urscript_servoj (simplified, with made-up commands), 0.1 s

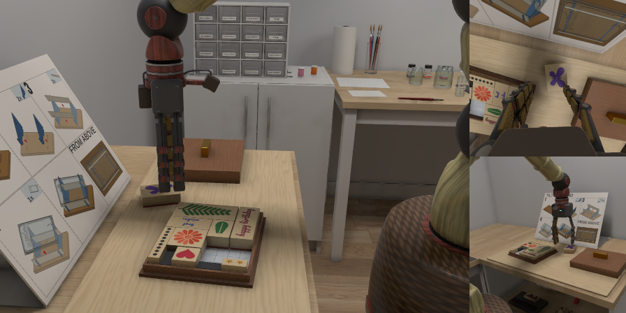R joints 1 13 19 96 1 53 -19, 588 -4 873, -1 1 -100, 30 -95 -1, 70. Torso joints 50. Camera 388 786 1216, 9 -93 -36, -99 -11 1
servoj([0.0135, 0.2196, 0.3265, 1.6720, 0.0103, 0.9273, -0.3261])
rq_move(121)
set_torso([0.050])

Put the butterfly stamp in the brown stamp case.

servoj([0.0349, 0.2699, 0.3203, 1.6185, -0.0003, 0.9278, -0.3935])
rq_move(130)
